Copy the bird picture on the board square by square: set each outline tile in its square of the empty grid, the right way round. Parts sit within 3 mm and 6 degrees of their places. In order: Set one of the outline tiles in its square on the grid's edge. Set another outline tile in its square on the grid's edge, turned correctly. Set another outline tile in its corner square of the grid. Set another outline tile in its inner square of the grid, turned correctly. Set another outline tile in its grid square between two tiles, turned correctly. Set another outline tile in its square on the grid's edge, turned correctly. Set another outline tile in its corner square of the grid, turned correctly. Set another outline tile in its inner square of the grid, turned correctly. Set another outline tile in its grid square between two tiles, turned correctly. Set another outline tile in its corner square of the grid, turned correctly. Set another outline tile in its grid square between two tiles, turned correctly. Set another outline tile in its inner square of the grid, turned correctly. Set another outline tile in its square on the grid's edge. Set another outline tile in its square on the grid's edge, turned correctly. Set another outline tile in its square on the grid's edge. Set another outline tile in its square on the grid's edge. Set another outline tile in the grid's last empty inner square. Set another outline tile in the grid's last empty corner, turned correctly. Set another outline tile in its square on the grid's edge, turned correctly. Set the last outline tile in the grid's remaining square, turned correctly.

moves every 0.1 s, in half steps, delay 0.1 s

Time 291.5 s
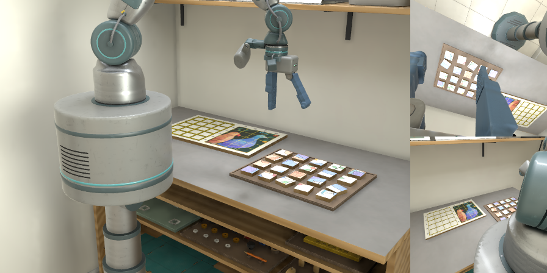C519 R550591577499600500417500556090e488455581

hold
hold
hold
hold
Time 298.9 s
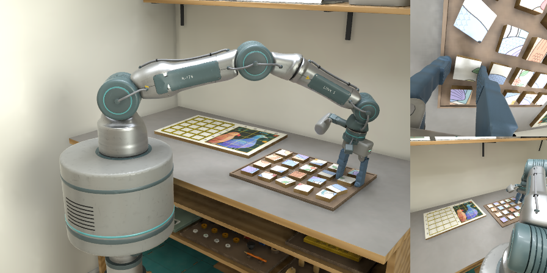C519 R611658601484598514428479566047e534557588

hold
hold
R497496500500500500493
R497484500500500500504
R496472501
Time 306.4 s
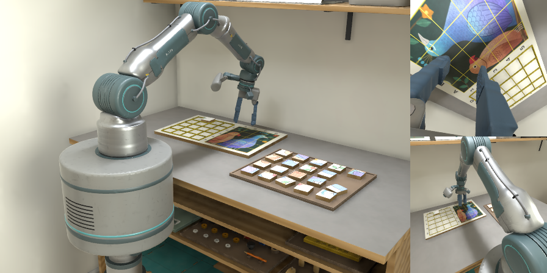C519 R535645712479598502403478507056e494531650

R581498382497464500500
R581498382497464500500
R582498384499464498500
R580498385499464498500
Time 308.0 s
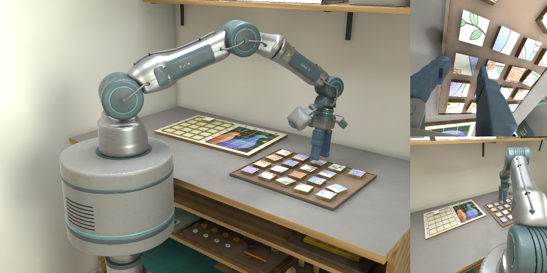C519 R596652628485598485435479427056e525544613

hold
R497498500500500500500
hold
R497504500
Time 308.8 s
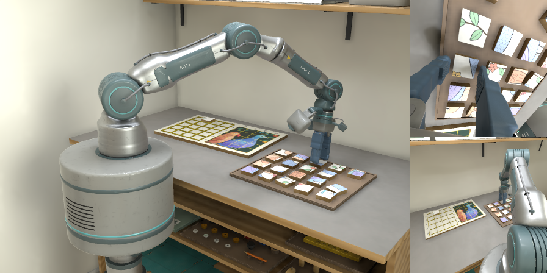C519 R596655628485598484435478427056e526546613

R500506503
R500502503502500499486
R498500501
hold
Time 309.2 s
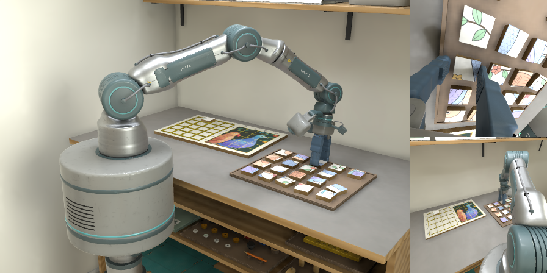C519 R596658629486598484435479427056e527547614

hold
R497496500499500498493
hold
R497490500
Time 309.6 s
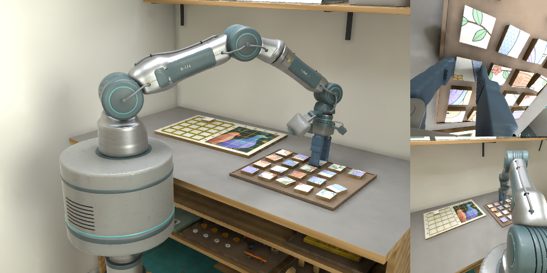C519 R596658629486598484435479427046e526547614

R497478500
R489466505500504500500
R477458519500508500500
R458458542500516500500
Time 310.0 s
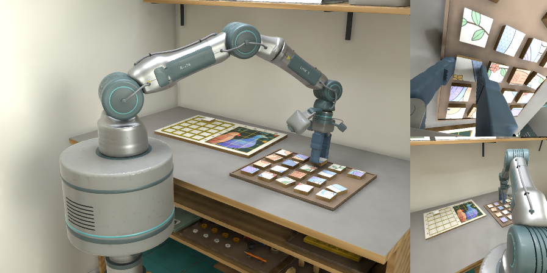C519 R596655629486598484434479428046e525544614

R436464562500526500500
R417472580500536500500
R405480594501540502500
R402490601501542502500
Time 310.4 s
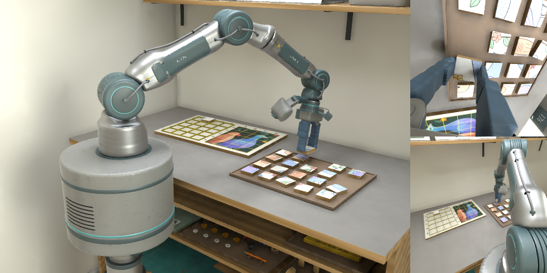C519 R583647642484598487422480441046e518534619

R401494602501544502500
R402496604501544502500
R402498604503544500500
R402498604503544500500
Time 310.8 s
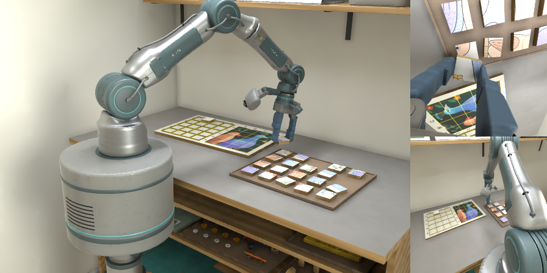C519 R563646663481598492407479469046e509527629

R402496604503544500500
R405496604503544500500
R405498604501542502500
R406500603504542502500
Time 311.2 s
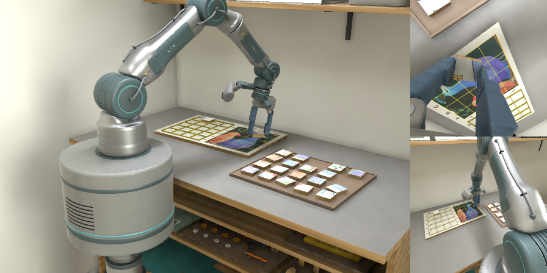C519 R542646685480598498402480501046e499523638

R406502603503544500500
R407504605503544500500
R408508606503544500500
R413512598503542500500
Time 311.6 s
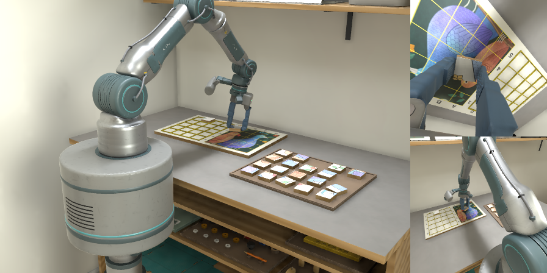C519 R522647707480598505407480532046e488522648

R420510591503538500500
R437508574503530500500
R457508550503522500500
R475504527503512500500
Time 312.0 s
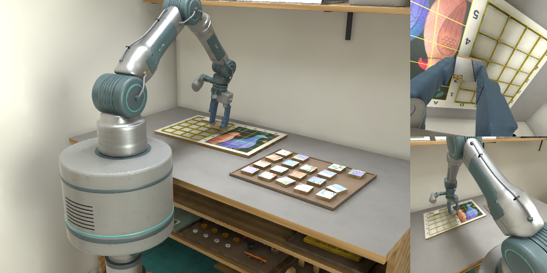C519 R505650726483598510420480556046e479525657

R490498510
hold
R502498499500500500500
hold
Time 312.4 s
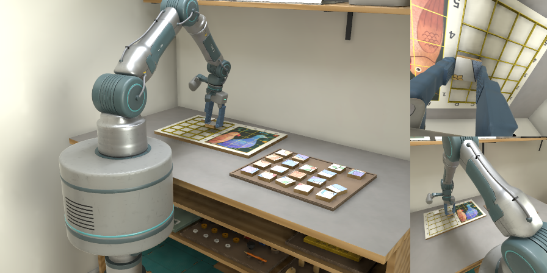C519 R502651730483598512423479560046e477526658

hold
R499508496
R498520497498502501500
R498522497
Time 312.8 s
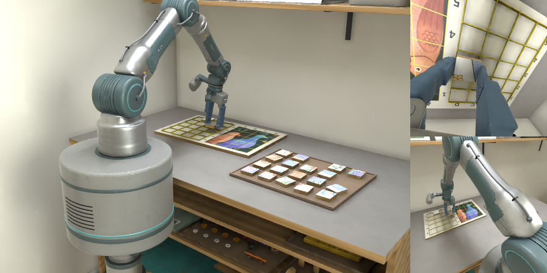C519 R502651730483598512423479560046e477526659

R499516498
R500510497
R499506498500500500510
R499502498
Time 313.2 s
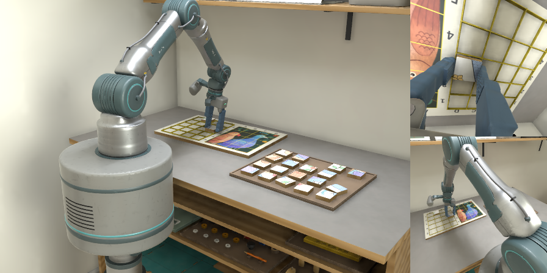C519 R502656730483598511423479561046e478529660

hold
hold
R500496497
R500484497
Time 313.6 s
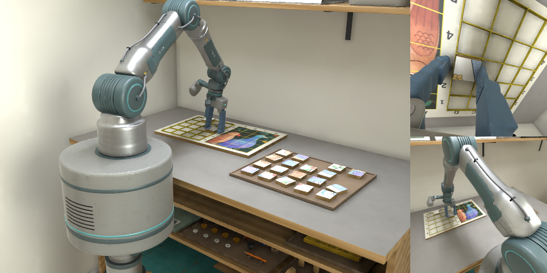C519 R502656730483598511423480561056e478530661

R501472494
R507462483500494500500
R520458466502488499500
R539462438500478500500
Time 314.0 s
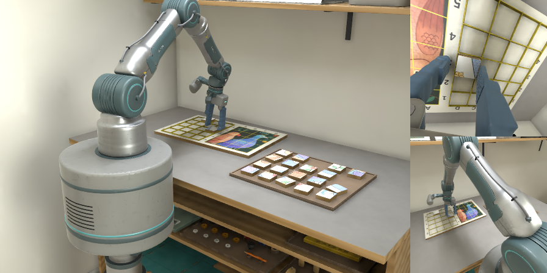C519 R503652729482598511422479560056e478527658

R555468415500468500500
R568478396500462500500
R573486385500458500500
R578494381498456501500
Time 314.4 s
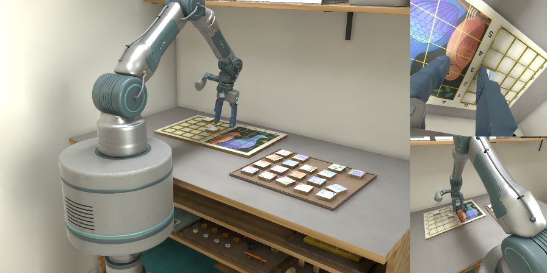C519 R514645712481598508411479541056e483520649

R580498380497456500500
R578498381499456498500
R578496381499456498500
R580498380497456500500
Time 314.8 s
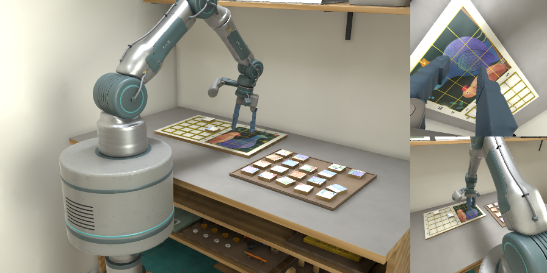C519 R531645687479598502403479511056e493517638

R582500381497458500500
R582500381499458498500
R582498381499456498500
R581502382497456500500
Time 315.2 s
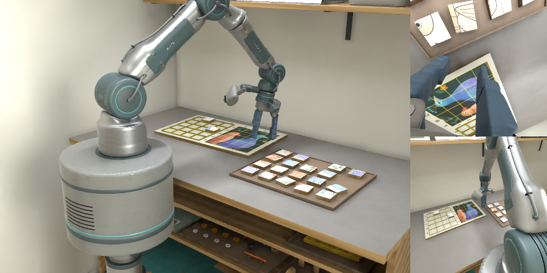C519 R549645662479598496404479479056e502518627

R582508384497456500500
R585514384499456498500
R585518384498458497500
R578522391498460497500
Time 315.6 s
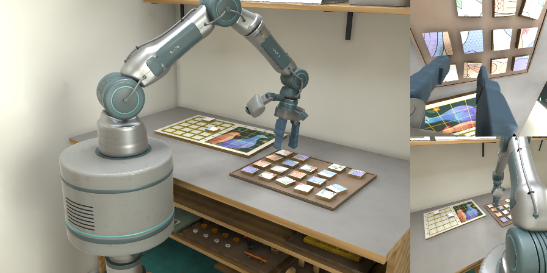C519 R567647637481598490416479449056e511522616

R570522404498464497500
R553516429499474498500
R534510454499482498500
R515504480
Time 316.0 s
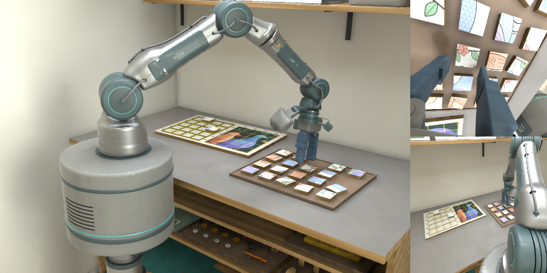C519 R582651617484598486432479430056e519529607

R504500495
hold
R498498501499500498500
R497500500
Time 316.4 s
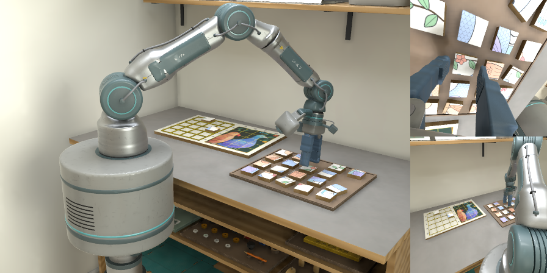C519 R584652615486598485434479427056e520530606

R497508502
R497518502
R497520502
R498516501
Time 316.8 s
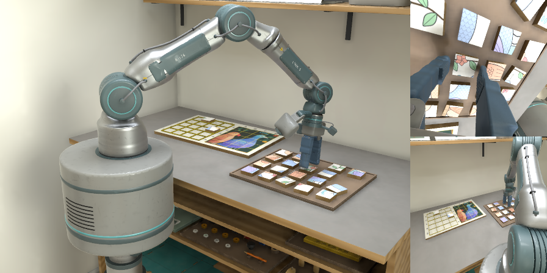C519 R584655615486598484434479427056e521532606

R498510501
R500506503500502500486
hold
hold
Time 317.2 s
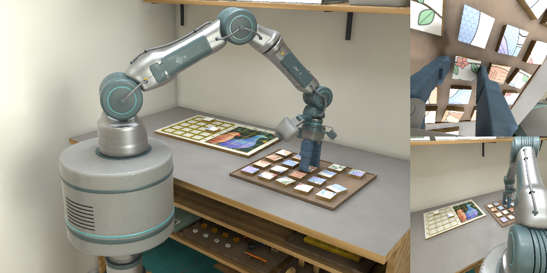C519 R584658615486598484434479428056e522534607

hold
R499498498499500498493
hold
R497494500
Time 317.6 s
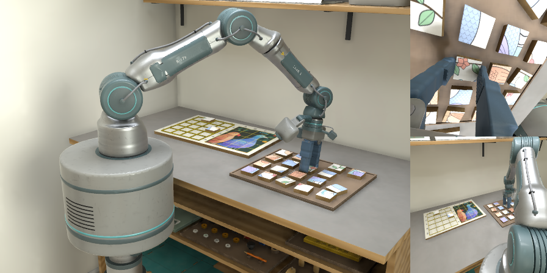C519 R584658615486598484434479428046e522534607

R497484500
R497472502
R489462515
R479458532
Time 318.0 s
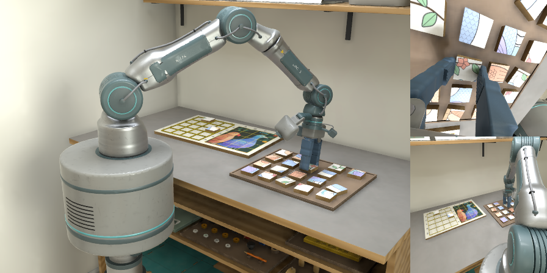C519 R585655616486598484434479428046e521532607

R468460559500498500500
R456468583
R447478601501498502500
R442486612501498502500
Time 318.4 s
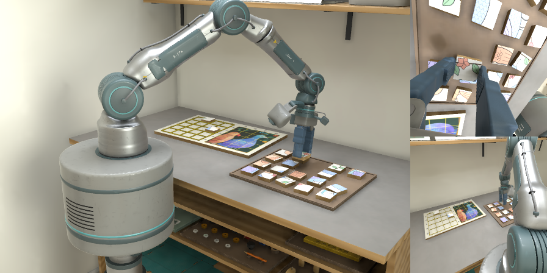C519 R578648627487598484434479428046e516526613

R439492614
R437496615500498500500
R439498614
R440498616503498500500
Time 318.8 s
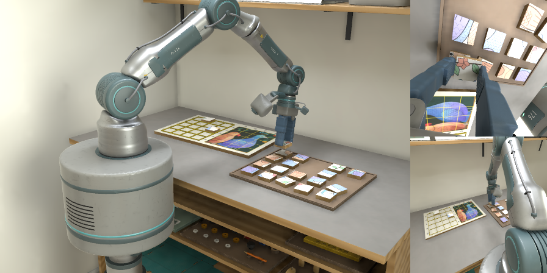C519 R566646652487598483435478427046e509525626

R440498616503498500500
R439496614501498502500
R439498614501498502500
R440498613
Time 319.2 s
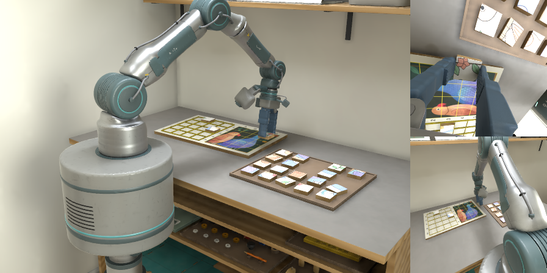C519 R553646677487598483437478426046e502527639

R440498613503498500500
R439498614
R440500616502498499500
R439504614500498500500
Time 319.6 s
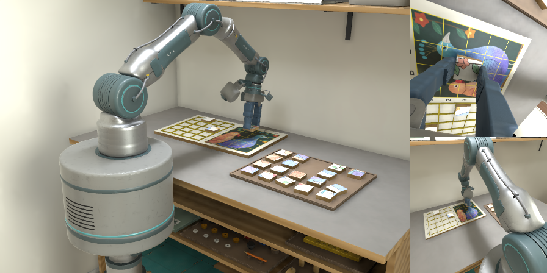C519 R540646701486598483438478425046e495533651

R439508614501498502500
R442512612503498500500
R446512604503498500500
R451512591
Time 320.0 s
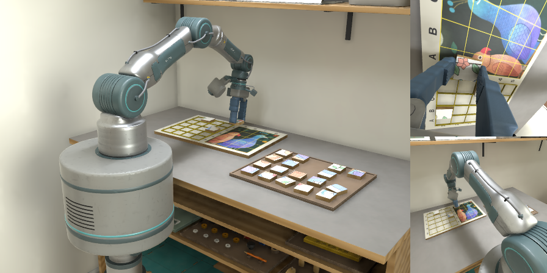C519 R527648726487597482439478424046e488547664

R463510565
R476506542502498499500
R490500517
R497498502
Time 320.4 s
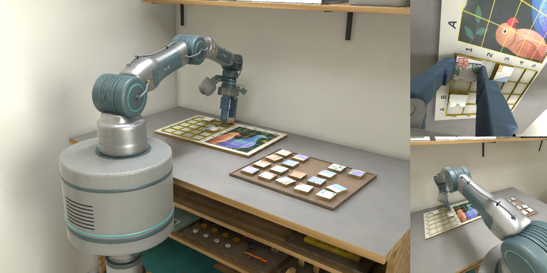C519 R519651742487597482440478423046e484562672

hold
hold
R499506496
R498516494502500499500
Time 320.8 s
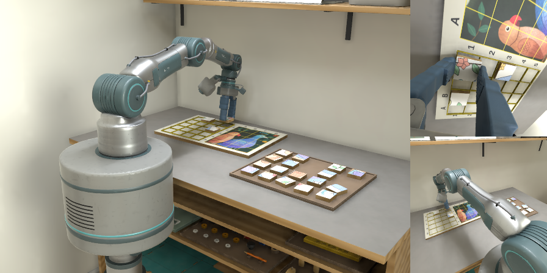C519 R519651742487598482440478423046e483563673

R498520494
R498514497
R498510497
R498506497502500499510
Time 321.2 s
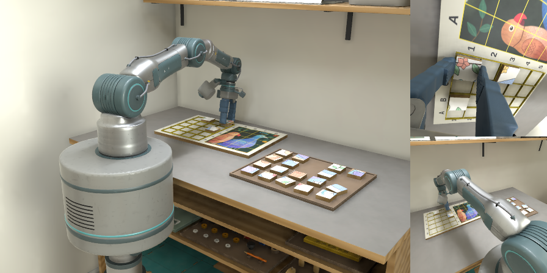C519 R519655742488598483440479423046e483564673

R499502496
R499498496500500500500
hold
hold
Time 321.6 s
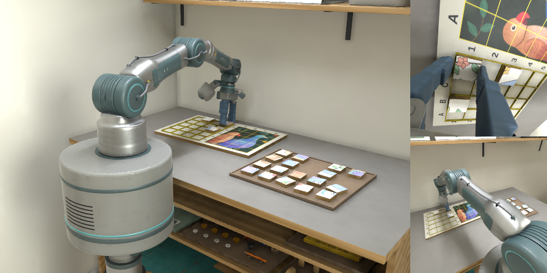C519 R519656742488598483440479423056e483564673

R498486497
R501472494
R507460483
R518458463
